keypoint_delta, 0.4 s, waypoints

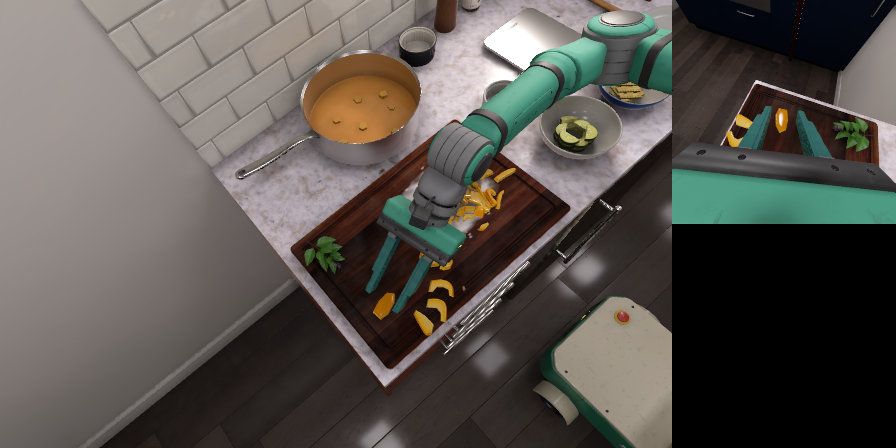R -19 719 204, -44 72 -54, -77 0 64, 47. Camera 784, -13 89 43, 99 15 0

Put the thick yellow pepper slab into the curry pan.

R497520491500500500499500499
